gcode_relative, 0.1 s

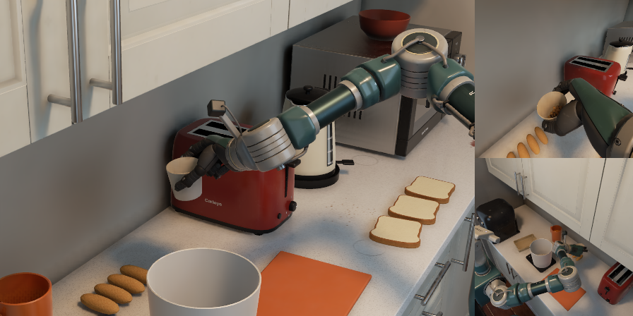R 687 -124 227, 66 28 -69, 47 -88 9, 52, tips 16 13 125, 24 80 125, 6 81 126, -10 43 56, -22 41 51. Camera -28 1001 830, 43 -81 -39, -87 -49 4

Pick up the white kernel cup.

G91 G1 X-16.1 Y15.4 Z4.3 A-2.4 B1.3 C2.9 S37.1
M100 (index) -0.6 0.9 0.6
